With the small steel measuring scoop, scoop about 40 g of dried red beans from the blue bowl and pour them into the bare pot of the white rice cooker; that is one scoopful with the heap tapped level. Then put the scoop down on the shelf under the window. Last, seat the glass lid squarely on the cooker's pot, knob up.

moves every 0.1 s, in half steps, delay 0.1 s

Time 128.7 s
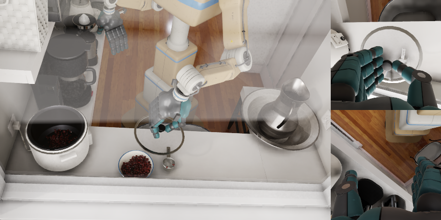C549 R451780608501600501569500428156t500404681i543593684m514593684r486593684l457593684e511740658 L515740435473596494596528508022t500530680i543482683m514482683r486482683l457482683e587702496

L396464512498476506500
L396466512498476506500
L398468513498478506500
L398470513498478506500
L395470514498476506500
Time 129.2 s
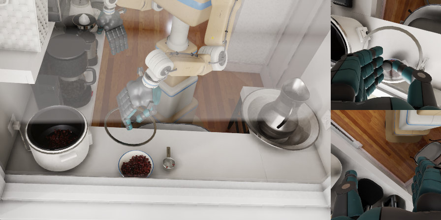C549 R451780608501600501569500428156t500404681i543593684m514593684r486593684l457593684e512740657 L486732437470595487590532529022t500530680i543482683m514482683r486482683l457482683e561701498

L395472514497476508500
L395474514497476508500
L396476512498476506500
L396476512498476506500
L400480513497478508500
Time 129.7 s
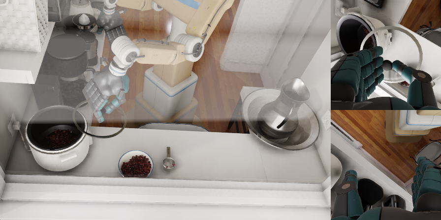C549 R451779608500600501569500428156t500404681i543593684m514593684r486593684l457593684e512740657 L457726439470593479579537549022t500530680i543482683m514482683r486482683l457482683e536691504

L408484513495480507500
L431486510497484505500
L457488509498490503500
L485492504498496503500
hold
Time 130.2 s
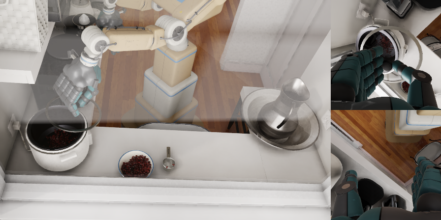C549 R451780608501600500569500428156t500404681i543593684m514593684r486593684l457593684e512740657 L437724441470592474570540559022t500530679i543482683m514482683r486482683l457482683e524680508

hold
hold
hold
hold
hold
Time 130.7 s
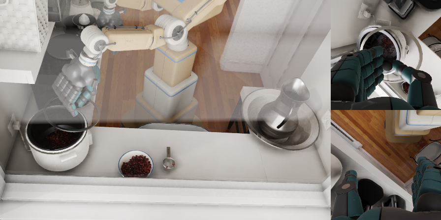C549 R451780608501600501569500428156t500404681i543593684m514593684r486593684l457593684e512740657 L437724441469591473570541559022t500530679i543482683m514482683r486482683l457482683e524680508

L505496503
hold
L505494503500498500500
hold
hold
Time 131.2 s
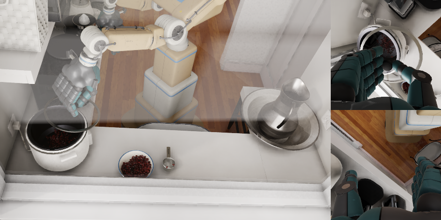C549 R451780608501600501569500428156t500404681i543593684m514593684r486593684l457593684e512740657 L437724441470591473569541560022t500530679i543482683m514482683r486482683l457482683e524680508

L500500500498502503500
L493504495497502505500
L493508493495500507500
L490504493494500505500
L492508494494500505500
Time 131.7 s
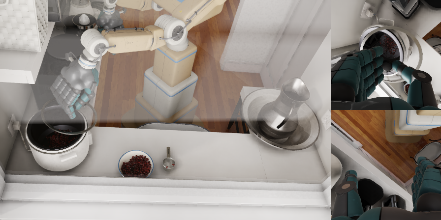C549 R451780608501600500569500428156t500404681i543593684m514593684r486593684l457593684e512740657 L435726439466589471568545558022t500530679i543482683m514482683r486482683l457482683e524681508

L491504496494500508500
L493506495495500507500
L493506493495500507500
L493514493494500505500
L493518493494500505500t500478493m500514495
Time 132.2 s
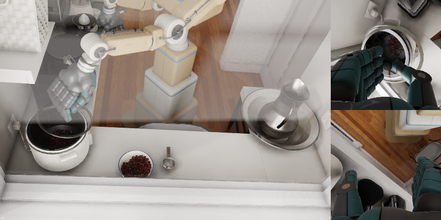C549 R451779609501600500569500428156t500404681i543593684m514593684r486593684l457593684e512740657 L432728436462586467566550556021t500529679i543482683m514482683r486482683l457482683e523680509

L496514495
L501512498
L504510501497498505500
Lt500481495m500516494r500513495
L506508502498500503500
